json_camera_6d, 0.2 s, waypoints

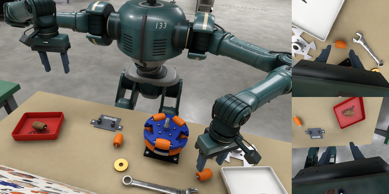R -314 -101 681, -4 79 61, -100 -8 4, 58. L 188 196 566, -4 79 61, -94 19 -30, 58. Base. Camera 1369, 5 -79 -61
{"right": {"position": [-0.314, -0.101, 0.681], "rotation": [-0.080, 0.603, -0.794, -0.996, -0.083, 0.037], "gripper": 0.058}, "left": {"position": [0.188, 0.196, 0.566], "rotation": [0.351, 0.581, -0.734, -0.936, 0.186, -0.300], "gripper": 0.058}, "base": [0.000, 0.000, 0.000]}

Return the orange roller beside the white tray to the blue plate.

{"right": {"position": [-0.314, -0.101, 0.681], "rotation": [-0.080, 0.603, -0.794, -0.996, -0.083, 0.037], "gripper": 0.058}, "left": {"position": [0.187, 0.206, 0.574], "rotation": [0.359, 0.580, -0.732, -0.933, 0.191, -0.306], "gripper": 0.058}, "base": [0.000, 0.000, 0.000]}
